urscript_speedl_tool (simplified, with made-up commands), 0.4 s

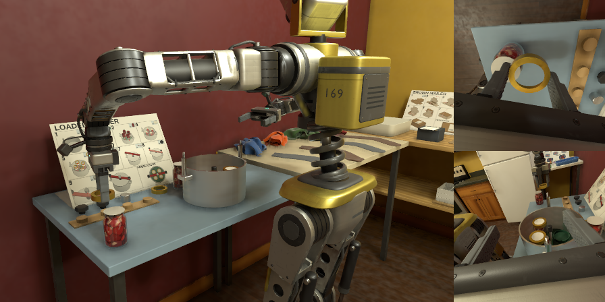R 99 209 1302, -59 12 -80, -81 0 59, 100. L -328 334 867, -1 100 0, -46 -1 89, 58. Base. Camera 469, 0 24 97, 100 0 0

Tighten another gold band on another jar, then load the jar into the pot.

right: speedl(in_tool([0.000, 0.000, 0.000, 0.00, 0.00, 0.00]), a=5)
right: rq_move(22)
left: speedl(in_tool([-0.035, -0.088, -0.005, 0.01, 0.00, -0.94]), a=5)
left: rq_move(143)
set_base([0.000, 0.000, 0.000])
